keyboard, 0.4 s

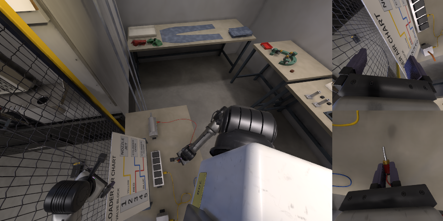R 109 953 94, -25 96 -14, -45 2 89, 13. L -279 557 -22, -4 98 18, 85 13 -51, 94. Base. Camera 1024, 0 87 49, 100 0 0

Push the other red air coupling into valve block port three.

R> a44 f6 s26 e13 x13
